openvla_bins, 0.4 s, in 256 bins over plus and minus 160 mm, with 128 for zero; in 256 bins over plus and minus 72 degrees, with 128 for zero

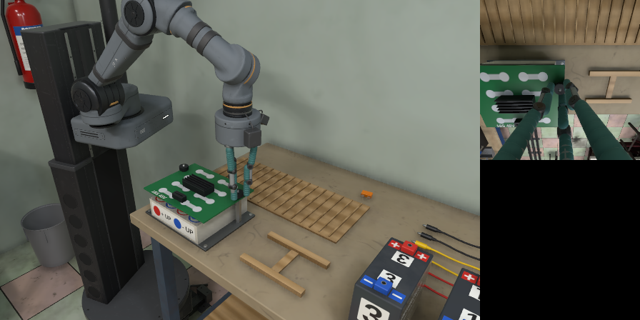R -4 74 876, 0 89 46, 100 -1 2, 24. Base. Camera 563, 0 -89 -46

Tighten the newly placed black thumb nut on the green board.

128 128 128 128 161 145 29 128 128 128
